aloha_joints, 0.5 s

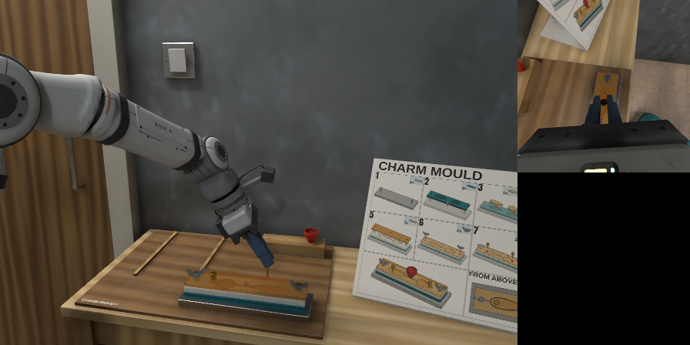R joints -6 15 103 -33 49 -107, 613 -38 116, 33 -38 -87, -75 -66 0, 11. Torso joints 321. Base. Camera 50 -509 498, 72 63 -28, 66 -75 0
[-0.096, 0.254, 1.804, -0.577, 0.849, -1.859, 0.10, 0.321, 0.000, 0.000, 0.000]

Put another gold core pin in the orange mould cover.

[-0.079, 0.263, 1.800, -0.577, 0.842, -1.863, 0.06, 0.321, 0.000, 0.000, 0.000]
